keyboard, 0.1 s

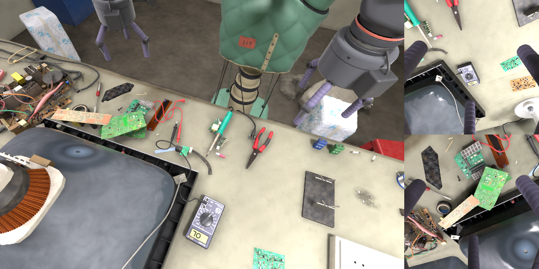R -188 375 489, 0 100 0, 94 0 -33, 102. L 236 309 254, 0 100 0, 94 0 -33, 102. Camera 617, 4 86 51, 100 -4 0

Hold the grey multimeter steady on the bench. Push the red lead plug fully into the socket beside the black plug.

R> x40 L> f1 s1 x40
